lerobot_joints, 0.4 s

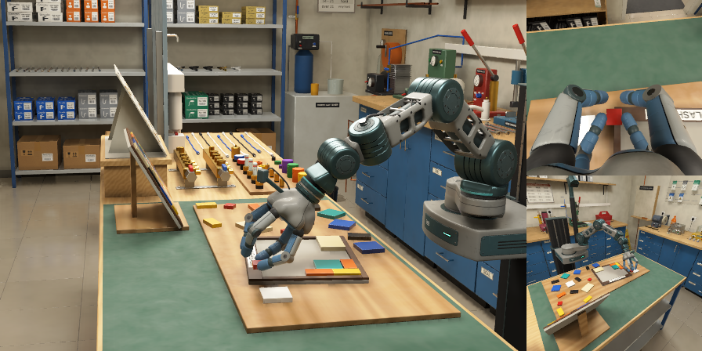R joints -69 44 45 75 23 23 153, 728 303 83, 64 -9 -76, -64 -62 -46, 39, tips 0 -27 157, 26 0 156, 0 31 157, -32 0 157. Torso joints 578. Base. Camera 1061 1698 563, -24 -95 -22, -97 24 1
{"j1.pos": -68.7, "j2.pos": 43.8, "j3.pos": 45.0, "j4.pos": 74.6, "j5.pos": 22.7, "j6.pos": 23.2, "j7.pos": 152.6, "grip.pos": 24, "thumb_x.pos": 0.0, "thumb_y.pos": -26.9, "thumb_z.pos": 156.6, "index_x.pos": 26.4, "index_y.pos": 0.0, "index_z.pos": 156.1, "middle_x.pos": 0.0, "middle_y.pos": 31.2, "middle_z.pos": 157.4, "ring_x.pos": -31.7, "ring_y.pos": 0.0, "ring_z.pos": 157.4, "t1.pos": 577.7, "forward.pos": 0.0, "left.pos": 0.0, "turn_left.pos": 0.0}

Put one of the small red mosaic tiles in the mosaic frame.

{"j1.pos": -72.2, "j2.pos": 52.1, "j3.pos": 38.7, "j4.pos": 87.1, "j5.pos": 19.0, "j6.pos": 17.1, "j7.pos": 152.6, "grip.pos": 24, "thumb_x.pos": 0.0, "thumb_y.pos": -29.7, "thumb_z.pos": 157.8, "index_x.pos": 29.6, "index_y.pos": 0.0, "index_z.pos": 157.6, "middle_x.pos": 0.0, "middle_y.pos": 27.5, "middle_z.pos": 157.4, "ring_x.pos": -28.0, "ring_y.pos": 0.0, "ring_z.pos": 157.3, "t1.pos": 577.7, "forward.pos": 0.0, "left.pos": 0.0, "turn_left.pos": 0.0}
